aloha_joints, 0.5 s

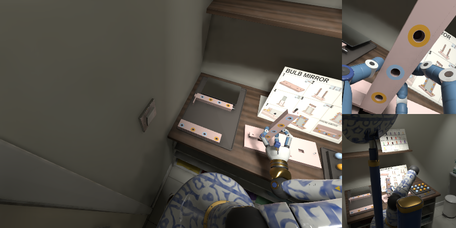R joints 58 59 20 137 126 85 -112, 516 -110 138, 99 17 1, 17 -99 0, 40, tips 0 -34 147, 18 16 144, -19 17 144. Torso joints 583. Base. Head 26 55. Camera 5 182 756, 51 25 -82, 44 -90 0
[1.008, 1.038, 0.342, 2.399, 2.194, 1.488, -1.953, 0.28, 0.000, -0.034, 0.147, 0.018, 0.016, 0.144, -0.019, 0.017, 0.144, 0.583, 0.000, 0.000, 0.000, 0.456, 0.964]

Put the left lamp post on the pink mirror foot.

[0.992, 1.110, 0.313, 2.334, 2.141, 1.484, -1.943, 0.18, 0.000, -0.017, 0.142, 0.012, 0.005, 0.140, -0.011, 0.007, 0.140, 0.583, 0.000, 0.000, 0.000, 0.456, 0.964]
